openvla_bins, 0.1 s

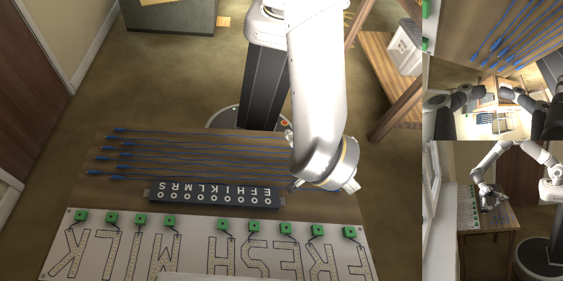R 300 56 613, 48 11 87, -52 -76 38, 22, tips 0 -24 158, 30 125 157, 0 21 160, -30 125 157. Base. Camera 645, 2 -58 -82

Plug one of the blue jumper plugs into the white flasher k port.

135 136 133 129 143 148 36 128 128 128 128 128 128 128 128 128 128 128 128 128 128 128
